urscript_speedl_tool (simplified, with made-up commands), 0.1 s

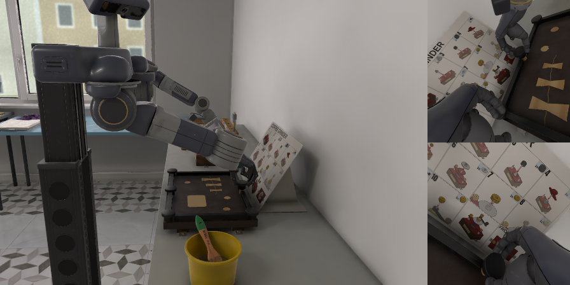R 118 465 1147, 0 100 1, 99 0 11, 36, tips 15 21 124, 24 72 125, 6 71 125, -10 43 56, -22 42 51. L 37 426 1356, 0 100 0, -82 0 57, 30, tips 15 -24 124, 24 -69 126, 6 -69 125, -10 -40 66, -22 -39 60. Base. Camera 555, 1 26 96, 100 -2 0

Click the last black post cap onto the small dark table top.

right: speedl(in_tool([-0.006, 0.005, 0.019, 0.00, 0.00, 0.00]), a=5)
right: rq_move(199)
right: set_thumb([0.000, 0.000, 0.000])
right: set_index([0.000, 0.000, 0.000])
right: set_middle([0.000, 0.000, 0.000])
right: set_ring([0.000, 0.000, 0.000])
right: set_little([0.000, 0.000, 0.000])
left: speedl(in_tool([0.000, 0.000, 0.000, 0.00, 0.00, 0.00]), a=5)
left: rq_move(174)
left: set_thumb([0.000, 0.000, 0.000])
left: set_index([0.000, 0.000, 0.000])
left: set_middle([0.000, 0.000, 0.000])
left: set_ring([0.000, 0.000, 0.000])
left: set_little([0.000, 0.000, 0.000])
set_base([0.000, 0.000, 0.00])
